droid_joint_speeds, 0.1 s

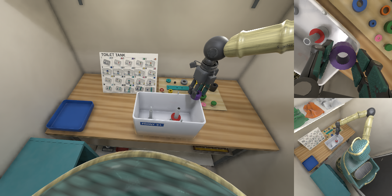R joints 134 35 46 121 115 62 31, 614 -118 253, 1 0 -100, 58 -82 1, 50. Torso joints 678. Base. Camera 126 20 704, 63 17 -75, 26 -97 0

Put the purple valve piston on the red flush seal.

[0.02, -0.24, 0.17, 0.28, -0.01, -0.17, 0.30, 0.65, 0.000, 0.000, 0.000, 0.00]
